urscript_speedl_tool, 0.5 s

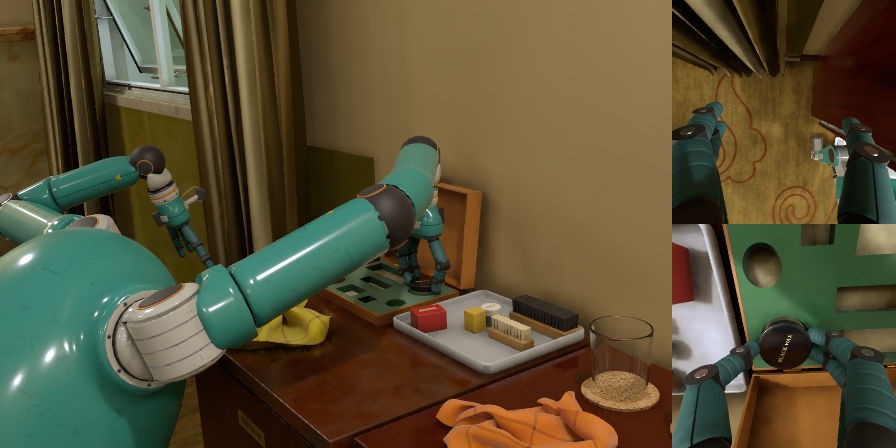R 129 480 1340, 0 100 0, -52 -1 86, 50, tips 0 -34 145, 12 33 146, -12 33 146. L -339 479 1594, 29 94 17, 51 0 -86, 126, tips 0 75 145, 12 -74 147, -12 -74 147. Base. Camera 520, -2 26 97, 100 7 0

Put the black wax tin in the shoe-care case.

speedl(in_tool([0.001, 0.000, 0.002, 0.00, 0.00, 0.00]), a=5) # right
rq_move(136) # right
set_thumb([0.000, -0.039, 0.006]) # right
set_index([0.000, 0.031, 0.004]) # right
set_middle([0.000, 0.033, 0.004]) # right
speedl(in_tool([0.000, 0.000, 0.000, 0.00, 0.00, 0.00]), a=5) # left
rq_move(0) # left
set_thumb([0.000, 0.000, 0.000]) # left
set_index([0.000, 0.000, 0.000]) # left
set_middle([0.000, 0.000, 0.000]) # left
set_base([0.000, 0.000, 0.000])
